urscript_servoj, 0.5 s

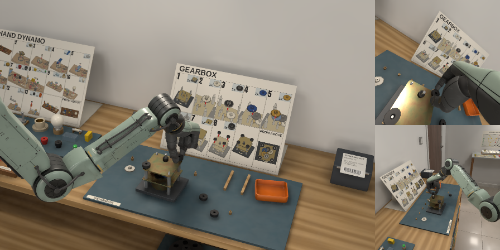R joints 47 22 95 19 -84 -28, 554 -387 982, 1 -1 -100, 96 -27 2, 9, tips 20 38 148, 21 77 150, 8 54 76, -13 51 68. Torso joints 736. Camera -777 -712 1944, 83 19 -53, 25 -97 4
servoj([0.8186, 0.3823, 1.6637, 0.3237, -1.4639, -0.4858])
rq_move(236)
set_thumb([0.020, 0.038, 0.148])
set_index([0.021, 0.077, 0.150])
set_middle([0.008, 0.054, 0.076])
set_ring([-0.013, 0.051, 0.068])
set_torso([0.736])

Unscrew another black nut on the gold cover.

servoj([0.8971, 0.5853, 1.3245, 0.6516, -1.7123, -1.1927])
rq_move(255)
set_thumb([0.020, 0.039, 0.147])
set_index([0.021, 0.074, 0.150])
set_middle([0.008, 0.053, 0.076])
